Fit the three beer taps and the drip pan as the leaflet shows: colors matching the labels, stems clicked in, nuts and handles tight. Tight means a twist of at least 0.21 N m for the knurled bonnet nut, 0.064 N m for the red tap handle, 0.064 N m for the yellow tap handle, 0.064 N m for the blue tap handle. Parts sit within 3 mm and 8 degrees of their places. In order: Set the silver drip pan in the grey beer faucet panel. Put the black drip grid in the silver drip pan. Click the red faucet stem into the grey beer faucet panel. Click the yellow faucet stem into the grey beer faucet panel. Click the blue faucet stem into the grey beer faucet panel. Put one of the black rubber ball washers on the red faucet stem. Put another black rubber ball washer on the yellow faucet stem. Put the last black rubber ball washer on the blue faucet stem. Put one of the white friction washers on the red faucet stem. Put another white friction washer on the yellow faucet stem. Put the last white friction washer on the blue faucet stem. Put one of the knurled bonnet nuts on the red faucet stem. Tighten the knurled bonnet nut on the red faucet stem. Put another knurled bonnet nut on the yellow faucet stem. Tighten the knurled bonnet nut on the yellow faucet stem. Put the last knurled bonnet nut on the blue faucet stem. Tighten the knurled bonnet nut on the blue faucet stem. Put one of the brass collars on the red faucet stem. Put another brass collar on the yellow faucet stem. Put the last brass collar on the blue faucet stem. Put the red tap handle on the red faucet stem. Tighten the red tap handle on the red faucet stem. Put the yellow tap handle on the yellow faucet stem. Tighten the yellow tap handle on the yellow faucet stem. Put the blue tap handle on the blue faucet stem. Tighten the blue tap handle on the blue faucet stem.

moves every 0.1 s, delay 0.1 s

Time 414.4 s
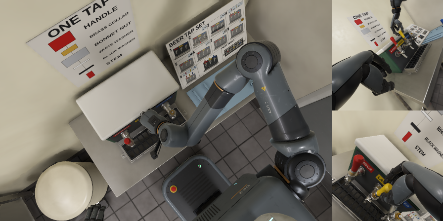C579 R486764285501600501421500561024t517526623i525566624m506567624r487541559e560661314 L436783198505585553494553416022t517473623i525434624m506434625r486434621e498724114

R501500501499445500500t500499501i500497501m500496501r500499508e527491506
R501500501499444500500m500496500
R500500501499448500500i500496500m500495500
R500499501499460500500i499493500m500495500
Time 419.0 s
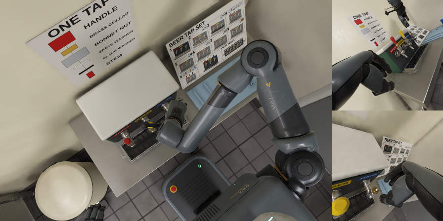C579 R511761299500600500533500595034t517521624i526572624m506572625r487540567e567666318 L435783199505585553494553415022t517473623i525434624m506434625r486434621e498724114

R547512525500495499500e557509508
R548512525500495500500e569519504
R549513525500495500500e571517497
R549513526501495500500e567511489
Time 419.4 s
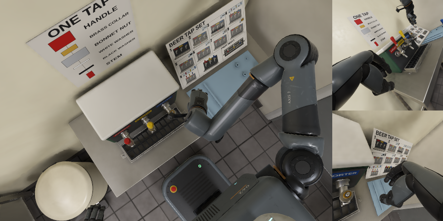C579 R532767309500600500525500597034t517521624i526572624m506572625r487540567e593670321 L435783198505585553494553416022t517473623i525434624m506434625r486434621e498724114

R548513525501495500500e561501484
R547512525500495500500e555493479
R546512525500495500500e550494475
R547513526501495500500
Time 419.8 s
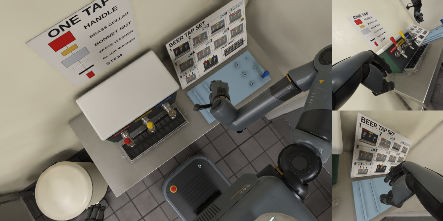C579 R553772320500600500517500599034t517521624i526572624m506572625r487540567e619671314 L436783198505585553494553416022t517473623i525434624m506434625r486434621e498724114

R548513526501495500500
R548512526500495500500
R548512525500495500500
R547512525500495501500
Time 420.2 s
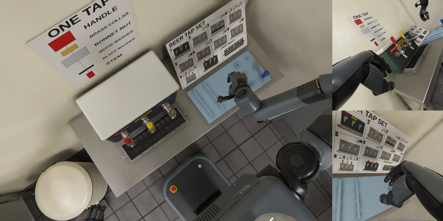C579 R574778331501600500509500600034t517521624i526572624m506572625r487540567e636667302 L436783198505585553494553415022t517473623i525434624m506434625r486434621e498724114

R547512525500495501500
R547512526500495500500
R547512526500495500500
R547512526500495500500
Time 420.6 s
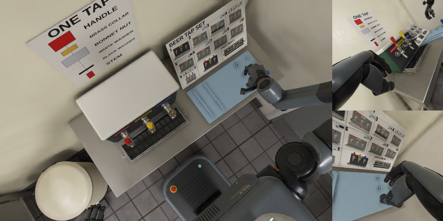C579 R595783342500600500501500600034t517521624i526572624m506572625r487540567e642663295 L435783198505585553494553416022t517473623i525434624m506434625r486434621e498724114

R547513525500495500500
R540511521500496500500
R524508512500497500500
R510505505
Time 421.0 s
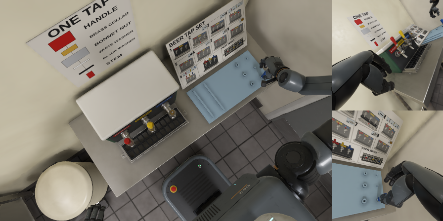C579 R615789352500600500494500600034t517521624i526572624m506572625r487540567e642663294 L436783198505585553494553415022t517473623i525434624m506434625r486434621e498724114

R504504503
R503503503
R504504503
R505504502500499500500
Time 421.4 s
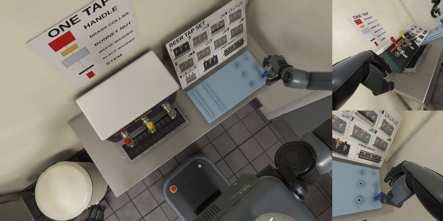C579 R618791354500600500493500600034t517521624i526572624m506572625r487540567e642665296 L435783198505585553494553415022t517473623i525434624m506434625r486434621e498724114

R505505503
R505505503e505508498
R504504502e507508495
R506504501500499500500e508508494
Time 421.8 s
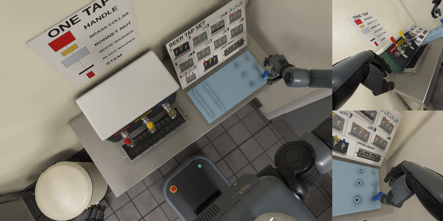C579 R620793355500600500492500600034t517521624i526572624m506572625r487540567e642666297 L435783198504585553494553415022t517473623i525434624m506434625r486434621e498724114

R505504502e507508495
R505505502e506509496
R505504503e506508495
R504509503e506511495
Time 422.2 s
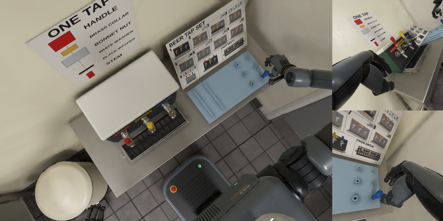C579 R622795356500600500491500600034t517521624i526572624m506572625r487540567e645670294 L436783198504585553494553415022t517473623i525434624m506434625r486434621e498724114

R503515502e506517496
R501512501e504515498
hold
hold
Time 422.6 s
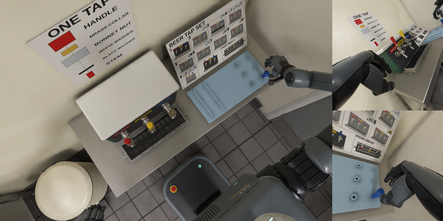C579 R624799356500600500491500600034t517521624i526572624m506572625r487540567e647676293 L435783198504585553494553415022t517473623i525434624m506434625r486434621e498724114

hold
hold
hold
R501506500
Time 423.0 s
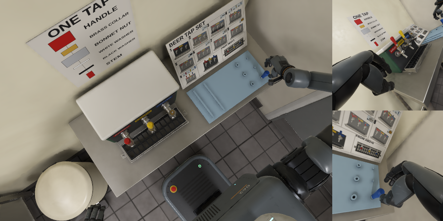C579 R624799357500600500491500600034t517521624i526572624m506572625r487540567e647676293 L435783198505585553494553415022t517473623i525434624m506434625r486434621e498724114

R501513500e505515495
R500514499e506518495
R501513499e503516497
R500511500e502513497
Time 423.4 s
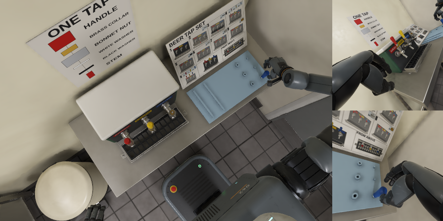C579 R624804356500600500491500600034t517521624i526572624m506572625r487540567e648681291 L435783198505585553494553415022t517473623i525434624m506434625r486434621e498724114

R500511500e502515497
R500510500e502512496
R500509500e502512496
R501506500
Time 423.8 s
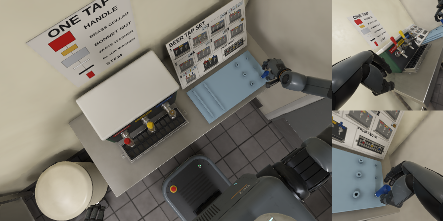C579 R624809356500600500491500600034t517521624i526572624m506572625r487540567e649687290 L435783198505585553494553415022t517473623i525434624m506434625r486434621e498724114

hold
hold
Rt500504500i500498500m500497500
Rt500506500i500496500m500495500
Rm500495500
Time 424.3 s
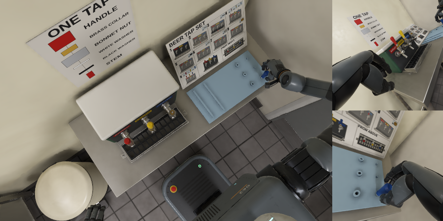C579 R624810356500600500491500600033t517522624i526571624m506572625r487540567e649689289 L435783198505585553494553415022t517473623i525434624m506434625r486434621e498724114

Rt500505500i500496500m500495500
Rt500504500i500496500m500495500
Ri500496500m500495500
Rt500504500i500496500m500495500
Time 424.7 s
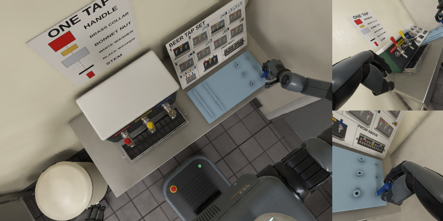C579 R624810356500600500491500600021t517529624i525566624m506565625r487540567e649689289 L435783198504585553494553415022t517473623i525434624m506434625r486434621e498724114

Rt500501500i500501500m500499500
Rt500505499i500499500m500498499r500500499
Rt501509497i500497499m500497498r500500497
Rt501511497i500495499m500495498
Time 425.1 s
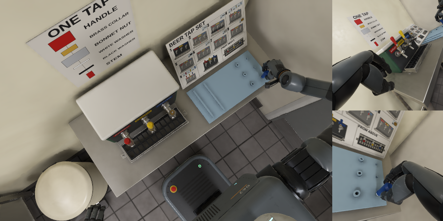C579 R624810356500600500491500600019t517529624i525566625m506563625r487540566e649689289 L435783198505585553494553415022t517473623i525434624m506434625r486434621e498724114

Rm500495498r500500497
Ri500494499m500494498r500500497
Rr500500497
Rr500500497
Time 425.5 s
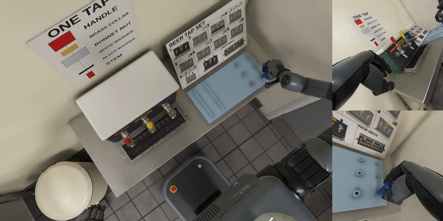C579 R624810356500600500491500600017t517530623i525565625m506563625r487540563e649689289 L435783198504585553494553415022t517473623i525434624m506434625r486434621e498724114

R500499500
R500495500r500501497
R500491500
R500489500
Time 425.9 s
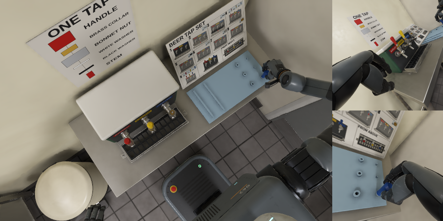C579 R624809356500600500491500600017t517530623i525564625m506563625r487541559e649688289 L435783198504585553494553415022t517473623i525434624m506434625r486434621e498724114

R500487500r500501498e503489497
R500482500e504485496
R498478499e501479499 Le500500500
R484475495500498500500e496474504
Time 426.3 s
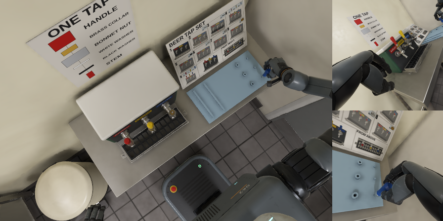C579 R624803356500600500491500600017t517530623i525564625m506563625r487542557e650683288 L435783198505585553494553415022t517473623i525434624m506434625r486434621e498724114

R469475489500496500500e492471507
R458479484500495500500
R452483482500494500500
R451485482499494500500
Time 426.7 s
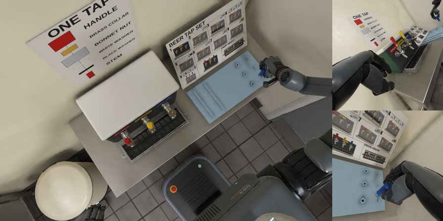C579 R612793352500600500486500599017t517530623i525564625m506562625r487542556e648671291 L436783198504585553494553415022t517473623i525434624m506434625r486434621e498724114

R452486482499494500500
R451486482500494500500
R451486481500494500500
R451485480500493500500
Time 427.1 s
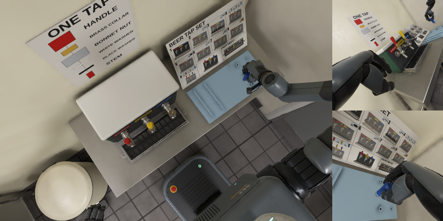C579 R591787345500600500477500597017t517530623i525564625m506562625r487542556e646670293 L435783198504585553494553415022t517473623i525434624m506434625r486434621e498724114

R451484480500493500500
R452483479500494500500
R454482477500494501500
R455482476500494501500
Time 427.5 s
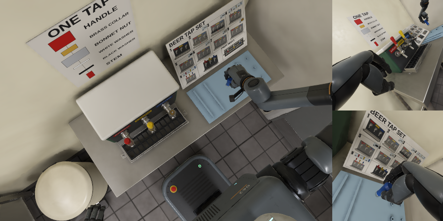C579 R569780336500600500468500595017t517530623i525564625m506562625r487542556e645675294 L435783198504585553494553415022t517473623i525434624m506434625r486434621e498724114

R455481476500494500500
R456480475500493500500
R457480474500493500500
R458479473500494500500e483530511
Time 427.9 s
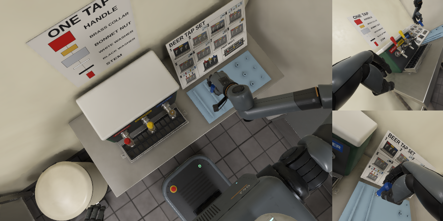C579 R550772326500600500459500591017t517530623i525564625m506562625r487542556e643686297 L435783198504585553494553415022t517473623i525434624m506434625r486434621e498724114

R459477472500494500500e478531512
R460477471500493500500e474531512
R460478471500493500500e468530513
R460478472500494500500e463528514
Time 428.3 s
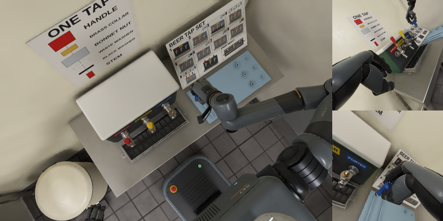C579 R532762314500600500450500587017t517530623i525564625m506562625r487542556e634700302 L435783198504585553494553415022t517473623i525434624m506434625r486434621e498724114

R462481474500494500500
R467490480500496501500
R473500487499497501500
R480507493
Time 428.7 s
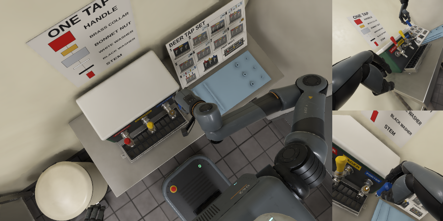C579 R515755303500600500443500582017t517530623i525564625m506562625r487542556e617711307 L435783198504585553494553415022t517473623i525434624m506434625r486434621e498724114

R486510497500500500500
R492507499
hold
hold
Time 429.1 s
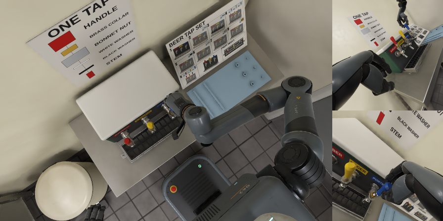C579 R508758301500600500442500582017t517530623i525564625m506562625r487542556e610716307 L435783198504585553494553415022t517473623i525434624m506434625r486434621e498724114

hold
hold
Re500496503
Re498484510
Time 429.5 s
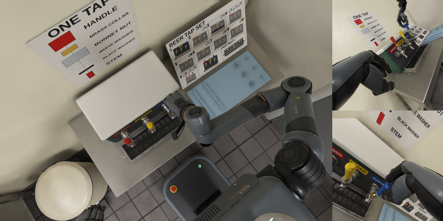C579 R508758301500600500442500582017t517530623i525564625m506562625r487542556e610716307 L435783198505585553494553415022t517473623i525434624m506434625r486434621e498724114

Re496473515
Re495468516
R500500500e493469514
Re491470512
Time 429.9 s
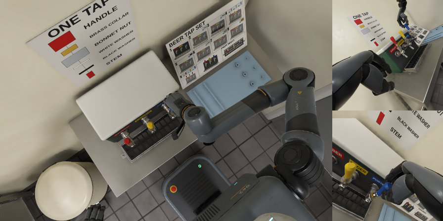C579 R508758301500600500442500582017t517530623i525564625m506562625r487542556e609707313 L435783198504585553494553415022t517473623i525434624m506434625r486434621e498724114

Re492470511
R500499500e491469510
Re492472508
hold
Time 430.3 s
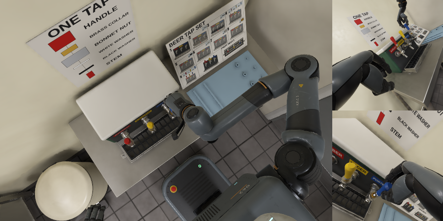C579 R508758301500600500442500582017t517530623i525564625m506562625r487542556e605694318 L435783198505585553494553415022t517473623i525434624m506434625r486434621e498724114

hold
hold
R500502500
R499504501
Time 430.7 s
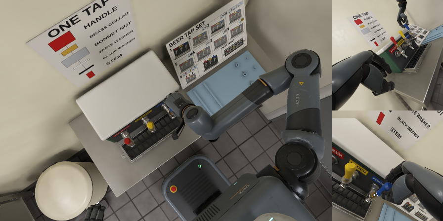C579 R508758301500600500442500582017t517530623i525564625m506562625r487542556e604690319 L435783198505585553494553415022t517473623i525434624m506434625r486434621e498724114

R498505501
R499506501
R500506501t499510497i500495498r500501500
R500505500
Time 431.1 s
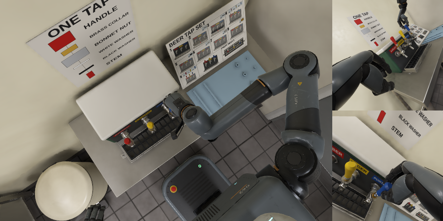C579 R508761302500600500442500582017t517530623i525564625m506562625r487542556e603691319 L435783198505585553494553415022t517473623i525434624m506434625r486434621e498724114

hold
hold
Rt502510498
hold
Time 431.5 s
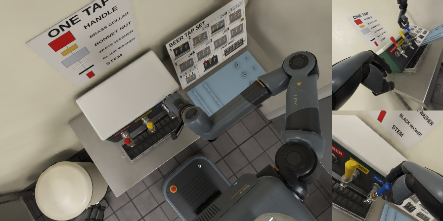C579 R508762302500600500442500582017t515530623i525564624m506563625r486543556e603692318 L435783198505585553494553415022t517473623i525434624m506434625r486434621e498724114

Rt502511498i500495499
R502501499t502513497i500494499m500494498
R503503499
R502503499500505500500m500493497
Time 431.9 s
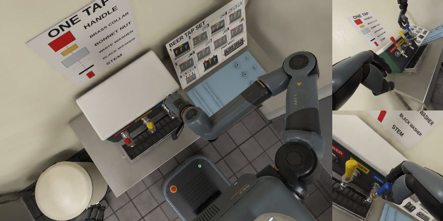C579 R508762301500600500442500582017t516530624i525564625m506562625r486543556e603692318 L435783198505585553494553415022t517473623i525434624m506434625r486434621e498724114

R501502500500514500500t501513496e488506501
R500503500500529500500
R500503500500542500500
R500502500500547500500e460531493
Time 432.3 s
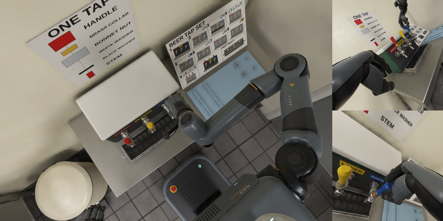C579 R508762301499600500470500595016t516530624i525564625m506562624r486543556e598696319 L435783198504585553494553415022t517473623i525434624m506434625r486434621e498724114

R500502500499547499500t501510498i500496499m500496499e460523492
R500502500499540499500t500503499i500499499m500499499e465508495
R500501500500531499500t500499500i500501500m500501500e470490500
R500501500500517499500t500499500i500501500m500501500e480484503
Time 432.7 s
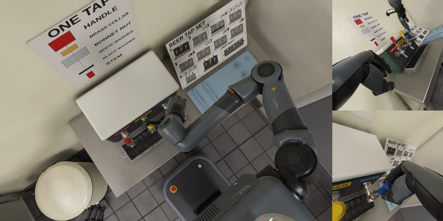C579 R508763301499600500532500595018t516529624i525564624m506563624r486543556e583705316 L435783198504585553494553415022t517473623i525434624m506434625r486434621e498724114

R500500500500506500500t500498500i500502500m500502500e491488503
R501499500500501500500t500498500i500503500m500502500
Rt501496500i500504500m500505500r500499502
Rr500499505
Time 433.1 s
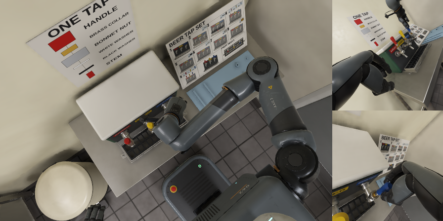C579 R509763301500600500542500591023t516527624i525567624m506565624r486543556e577700317 L435783198505585553494553415022t517473623i525434624m506434625r486434621e498724114

Rr500499505
Rr500499505
Rr500499505e495486503
Rr500499504e491474505
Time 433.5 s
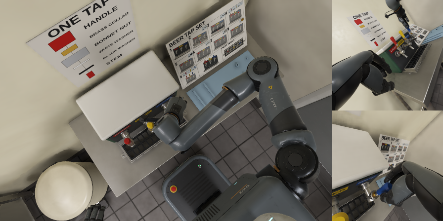C579 R508763301500600500541500591028t517524624i526569624m506569625r487541562e577700317 L435783198505585553494553415022t517473623i525434624m506434625r486434621e498724114

Rr500499503e489471504
Re489470503
Re487469501
R500499500500498500500t500501500i500499500m500499500r500500501e489472500
